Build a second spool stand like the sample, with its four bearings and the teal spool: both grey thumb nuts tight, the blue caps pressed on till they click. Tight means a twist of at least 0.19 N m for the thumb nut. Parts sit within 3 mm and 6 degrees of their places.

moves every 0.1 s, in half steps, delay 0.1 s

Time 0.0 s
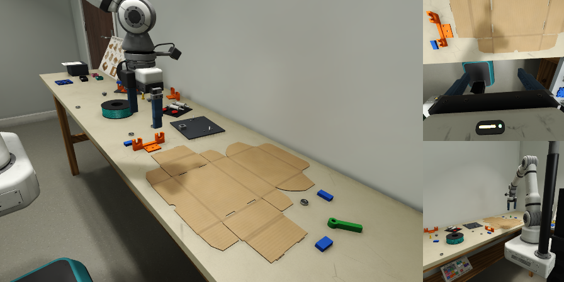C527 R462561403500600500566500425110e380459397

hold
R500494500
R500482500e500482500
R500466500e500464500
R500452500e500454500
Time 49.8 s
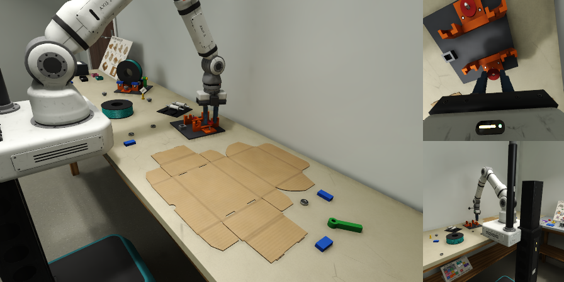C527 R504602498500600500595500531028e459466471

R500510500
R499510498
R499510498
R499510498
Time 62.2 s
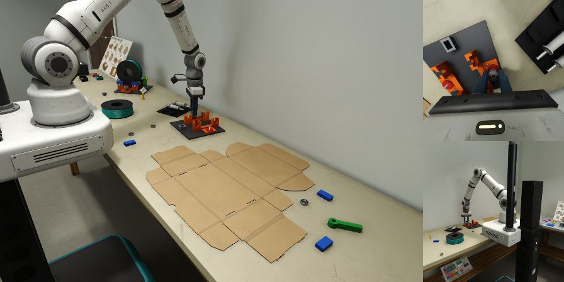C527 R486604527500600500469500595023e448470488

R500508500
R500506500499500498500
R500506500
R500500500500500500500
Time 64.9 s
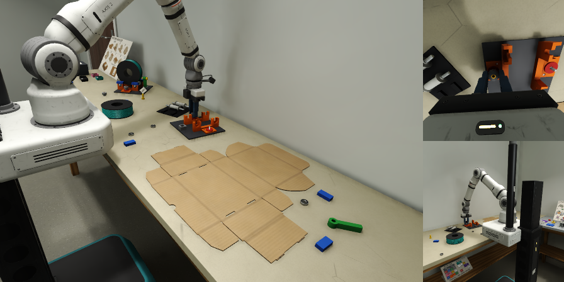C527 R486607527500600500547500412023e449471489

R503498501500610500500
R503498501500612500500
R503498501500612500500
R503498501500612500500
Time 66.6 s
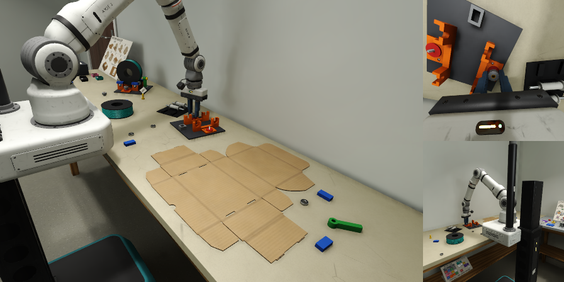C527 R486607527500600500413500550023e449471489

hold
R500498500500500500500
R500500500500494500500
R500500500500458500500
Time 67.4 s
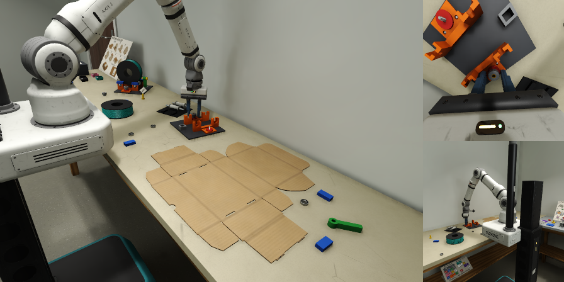C527 R486606527500600500400500495032e449471489

R499500498500392500500
R499500498500392500500
R500498500500392500500
R500500500500390500500
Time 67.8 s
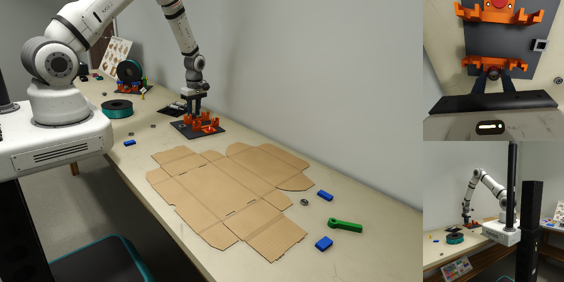C527 R486606527500600500433500426032e449471489

R500500500500390500500
R499500498498392501500
R500500500498392501500
R500500500500392500500
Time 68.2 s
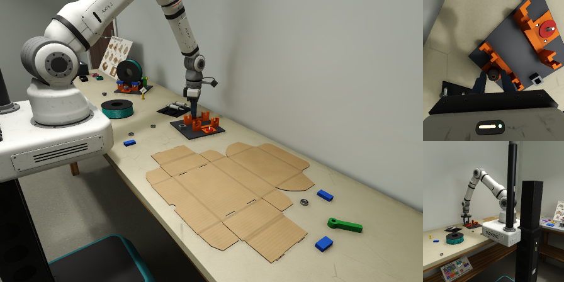C527 R486606527500600499513499401032e449471489

R500500500500392500500
R500498500500392500500
R500498500500390500500
R500500500500390500500
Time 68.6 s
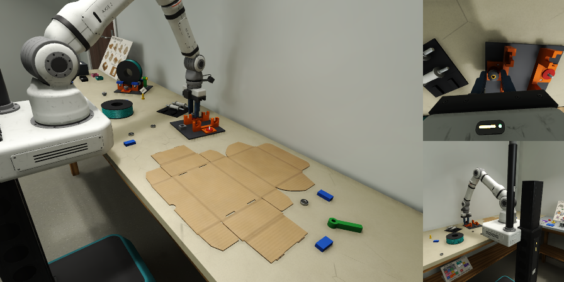C527 R486606527500600500572500431032e449471489

R500500500500392500500
R500500500500392500500
R500498500500392500500
R499498498500392500500
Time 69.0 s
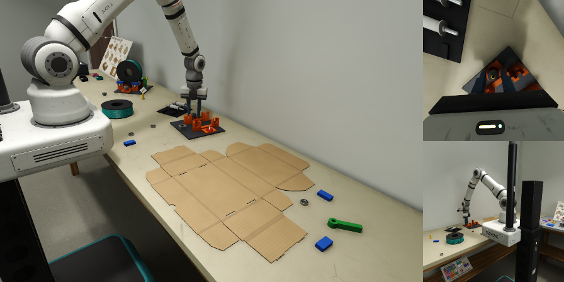C527 R486606527500600500600500501032e449471489

R499500498500392500500
R500500500500390500500
R500500500500390500500
R500500500500392500500
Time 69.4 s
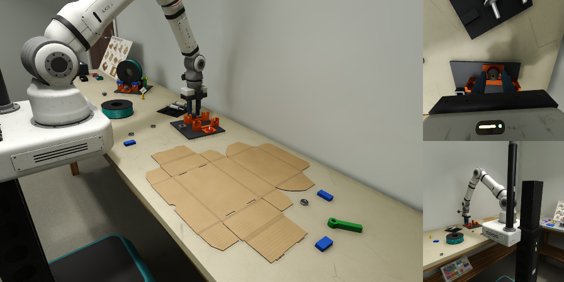C527 R486606527500600500563500578032e449471489

R500500500500392500500
R500500500500392500500
R500498500500390500500
R500498500500390500500
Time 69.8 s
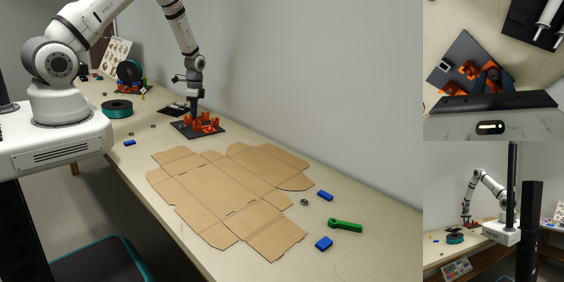C527 R486606527500600500501500600032e449471489

R500500500500398500500
R500500500500436500500
R500500500500474500500
hold
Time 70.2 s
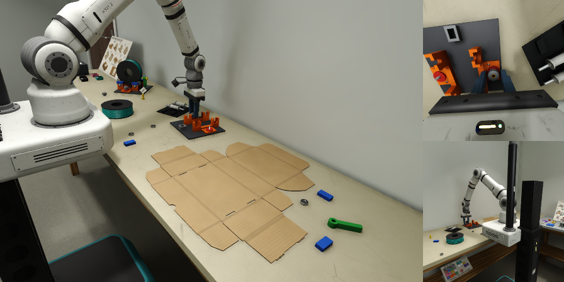C527 R486606527500600499446501584032e449471489

R500500500500500500467
hold
hold
hold
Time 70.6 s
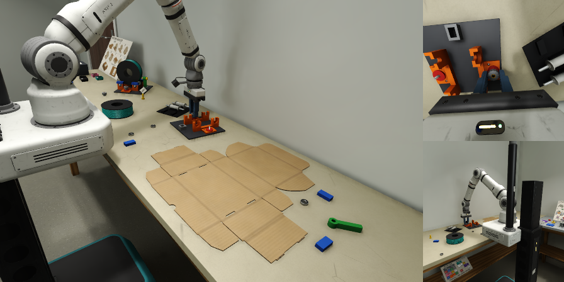C527 R486606527500600499445501584024e449471489

hold
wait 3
R499498498500544500500
R499498498500586500500
R500498500500606500500
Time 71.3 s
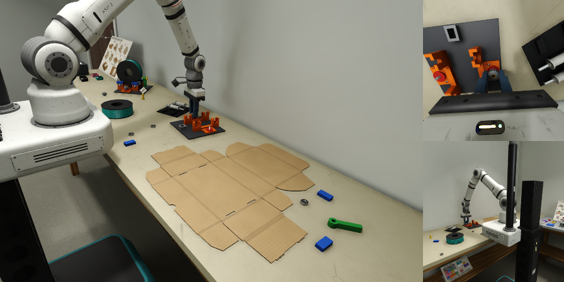C527 R486607527500600499454501589023e449471489

R500498500500608500500
R498498501500610500500
R498498501500610500500
R498498501500608500500
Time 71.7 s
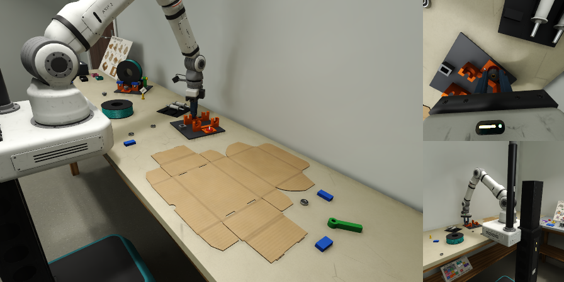C527 R486607527500600500529500596023e449471489

R499498503499608498500
R499498503499608498500
R499498503500608500500
R499498503500608500500
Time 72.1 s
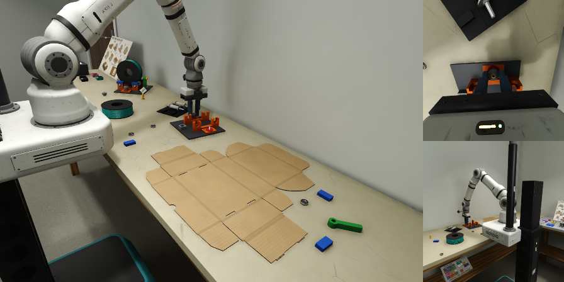C527 R486607527500600499592500540023e449471489

R501498502500608500500
R501498502500610500500
R502498504500610500500
R502498504500608500500
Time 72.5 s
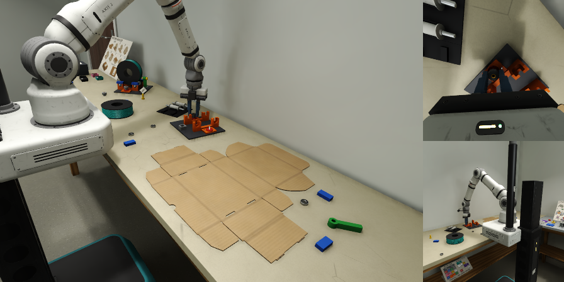C527 R486607527500600499596500474023e449471489

R502498504499608498500
R504498503499608498500
R504498503499608498500
R504498503501610497500
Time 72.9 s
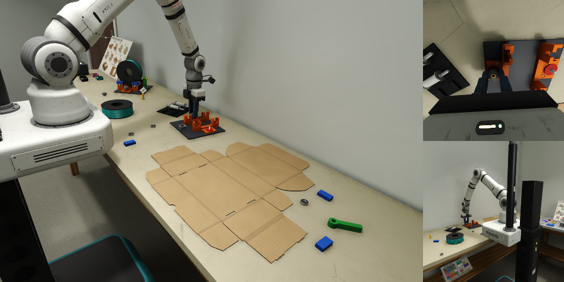C527 R485607527499600499551500414023e449471489

R503498501499610498500
R503498501499608498500
R504498500499608498500
R504498500499608498500
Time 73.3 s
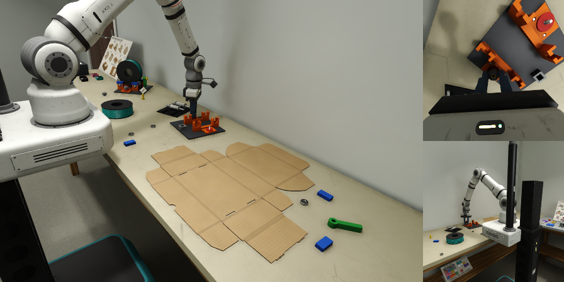C527 R485607527499600500476500403023e449471489

R504498500499608498500
R504498498499608498500
R504498498499610498500
R504498498497610499500
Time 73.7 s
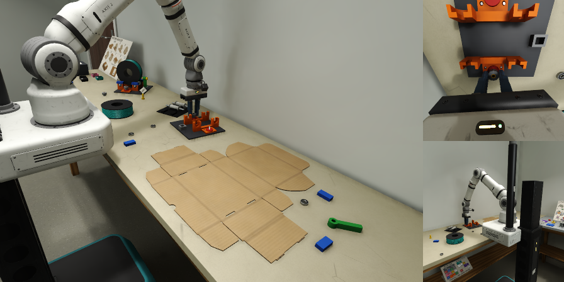C527 R485607527500600500415500447023e449471489

R502498499497608499500
R502498499500608500500
R501496497500602500500
R501496497500566500500
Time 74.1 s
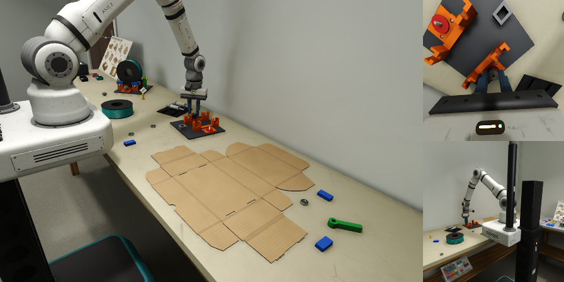C527 R486607527500600500402500522023e449471489

R501496497500526500500
hold
hold
R499496498500500500510
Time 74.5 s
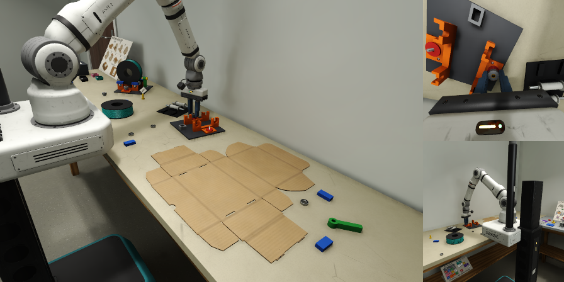C527 R486607527500600500413500549023e449471489

R499496498500500500509
hold
R500500500
R500502500500492500500
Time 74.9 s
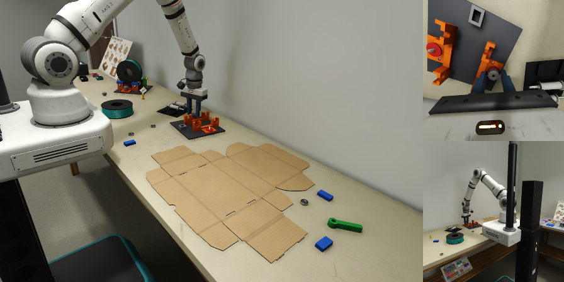C527 R486606527500600500413500550032e449471489

R500500500500456500500
R500500500500416500500
R500500500500396500500
R500500500500392500500
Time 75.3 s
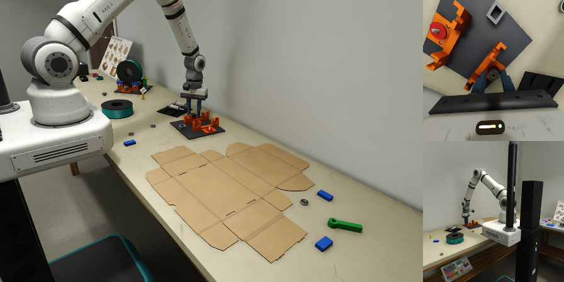C527 R486606527500600500401500513032e449471489

R500498500500392500500
R500498500500392500500
R500500500500392500500
R500500500500392500500
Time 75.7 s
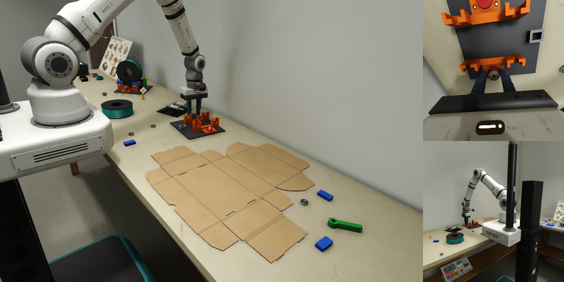C527 R486606527500600500420500440032e449471489

R499500498500392500500
R499498498500390500500
R500498500500390500500
R500500500500392500500
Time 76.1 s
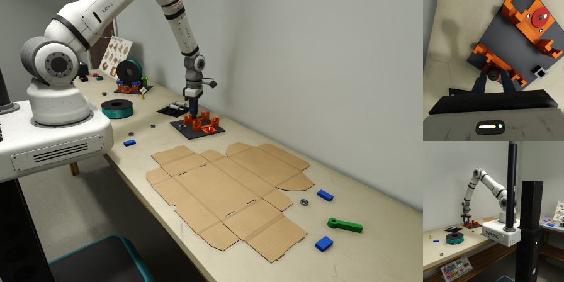C527 R486606527500600500485500401032e449471489

R500500500500392500500
R500500500500392500500
R500500500498392501500
R499500498498392501500
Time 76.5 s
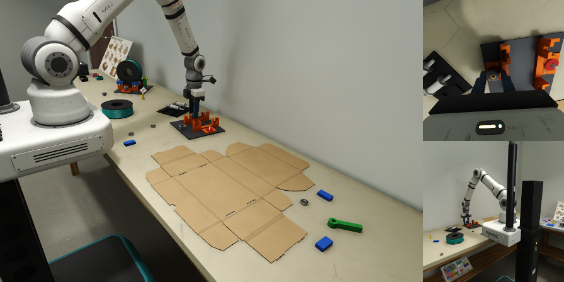C527 R486606527500600500558500418032e449471489

R500500500500392500500
R500498500500392500500
R500498500500392500500
R500500500500390500500
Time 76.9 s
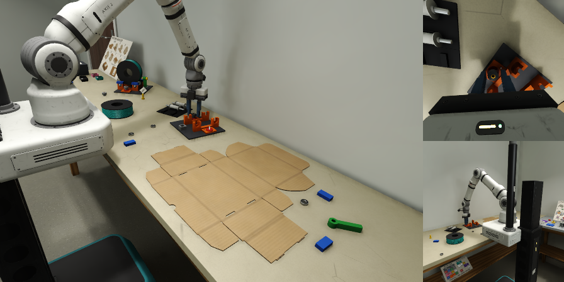C527 R486606527500600499600500491032e449471489

R500500500500390500500
R500500500500392500500
R500498500500392500500
R500500500500392500500
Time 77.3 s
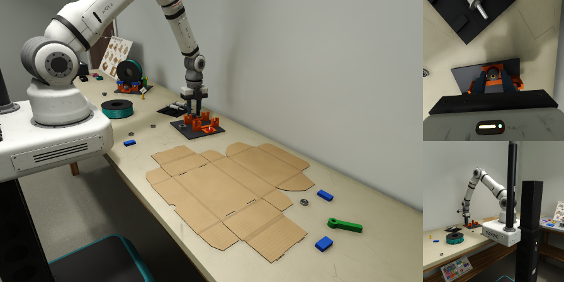C527 R486606527500600500583500556032e449471489

R499500498500392500500
R500500500500392500500
R500498500500392500500
R500498500500392500500
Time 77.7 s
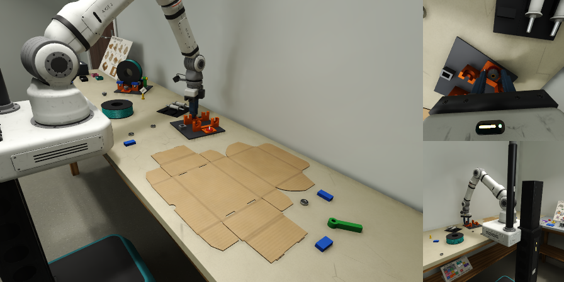C527 R486606527501600500521500598032e449471489

R500500500500392500500
R500500500500398500500
R500500500500434500500
R499500498500474500500
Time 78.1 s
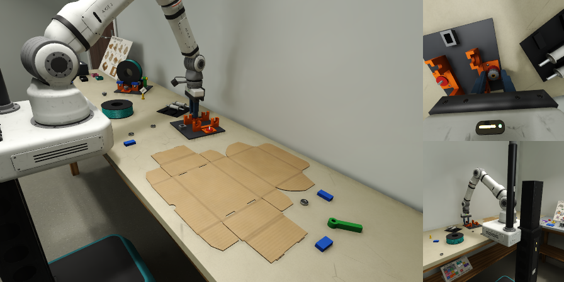C527 R486606527501600500450501587032e449471489

hold
R500498500500500500467
hold
hold
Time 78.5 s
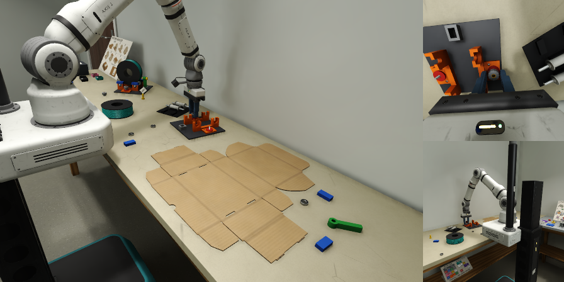C527 R486606527501600500446501584026e449471489

hold
hold
hold
R499500498500542500500
R499500498500586500500
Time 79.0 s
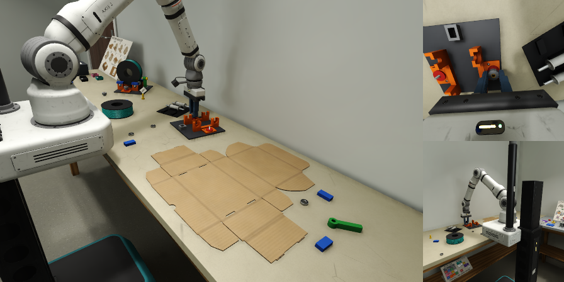C527 R486606527501600500448501585023e449471489

R500500500500608500500
R500500500500608500500
R498500501500608500500
R498500501500608500500
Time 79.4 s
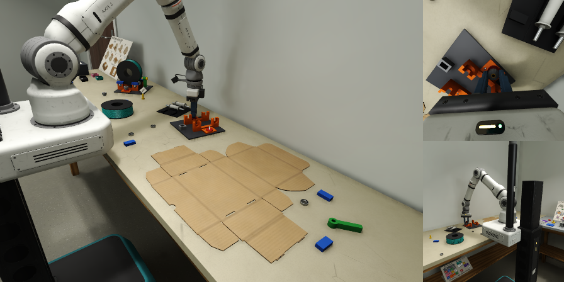C527 R486606527500600499520501598023e449471489

R498500501500608500500
R498500501500608500500
R499500503500608500500
R499500503500610500500
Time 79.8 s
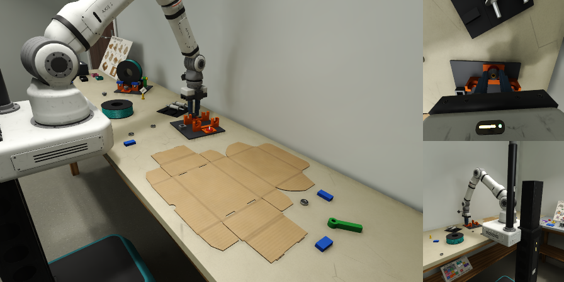C527 R486606527500600499582500557023e449471489

R499500503500610500500
R501500502500608500500
R501500502500608500500
R502500504500608500500
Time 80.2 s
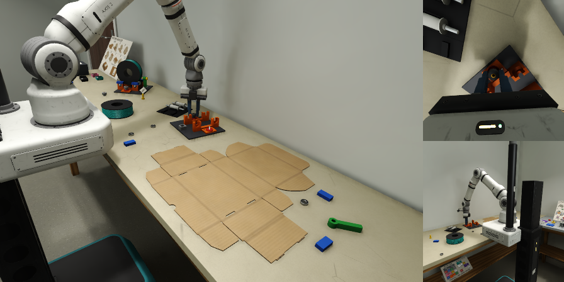C527 R486606527500600500599500483023e449471489

R502500504500608500500
R502500504499608498500
R504500503499610498500
R504500503499610498500
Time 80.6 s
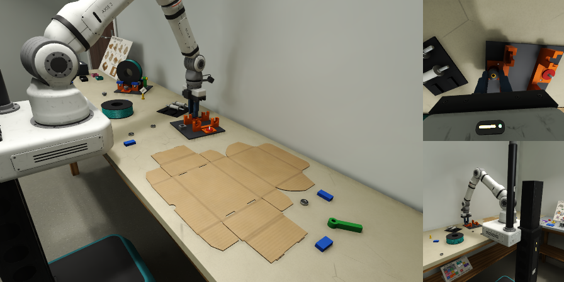C527 R485606527500600499559500419023e449471489

R503500501499608498500
R503500501499608498500
R503500501499608498500
R504500500499608498500
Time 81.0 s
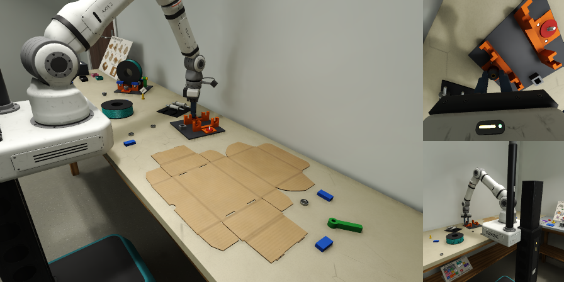C527 R485606527500600500486500401023e449471489

R504498500499608498500
R504498500499608498500
R504498498499608498500
R504498498499610498500
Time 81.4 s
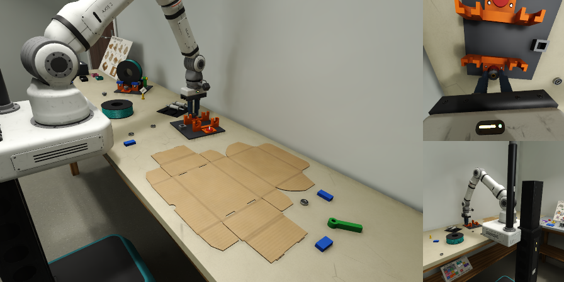C527 R485606527500600500421500439023e449471489

R502498499500610500500
R502498499500608500500
R502498499498608501500
R501498497498602501500
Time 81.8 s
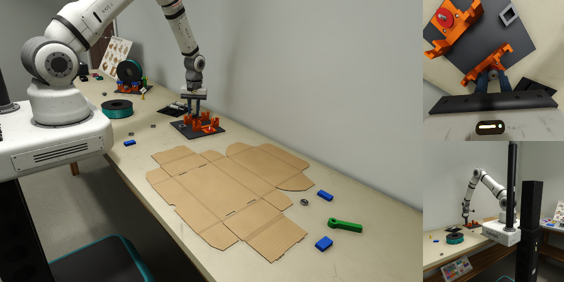C527 R486607527500600500401500512023e449471489

R501498497500566500500
R501498497500526500500
hold
hold
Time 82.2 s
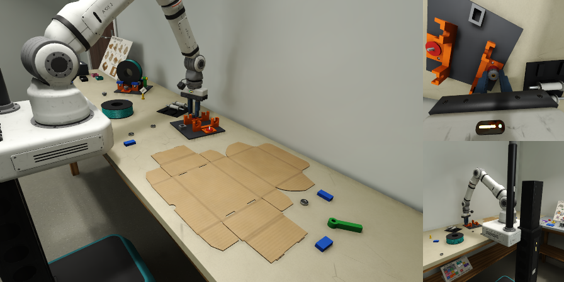C527 R486607527500600500413500549023e449471489

R500500500500500500500
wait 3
R500500500500500500510
R500500500500500500509
hold
hold
